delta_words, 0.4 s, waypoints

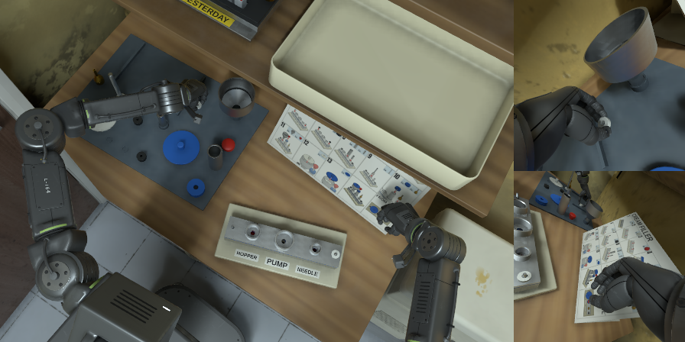R 360 1078 252, 0 100 0, -38 0 93, 8, tips 12 29 104, 20 50 105, 5 50 105, -8 34 56, -18 32 50. L -109 1187 620, -1 100 1, -48 0 -88, 14, tips 13 -25 104, 20 -51 105, 5 -52 105, -8 -34 51, -18 -33 46. Base. Camera 1251, 5 94 33, 100 -5 0

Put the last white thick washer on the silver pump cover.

R right 0 tipaway 0 close 1t500500500i500500500m501499500r500501500l500500501 L right 20 up 58 near 98 ccw 6 close 14t501487495i499505498m500508497r500499498l500499498
